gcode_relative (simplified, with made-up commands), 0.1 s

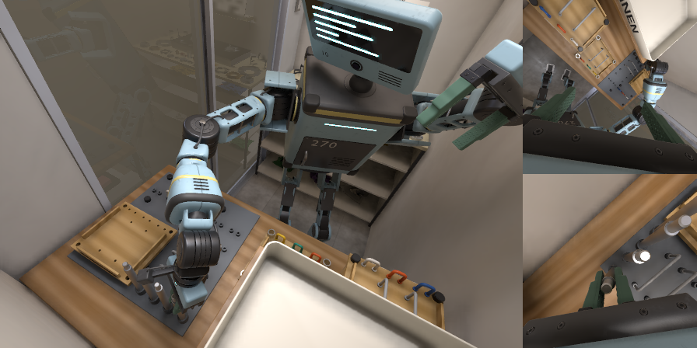R 664 -443 137, 21 -28 -94, -80 -60 0, 17. L 498 9 582, 3 -43 -90, 22 -88 42, 110. Base. Camera 851 -291 780, -72 2 -70, -7 99 10

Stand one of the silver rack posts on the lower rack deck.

T1 G91 G1 X0.0 Y0.0 Z0.0 A0.0 B0.0 C0.0 S0.0
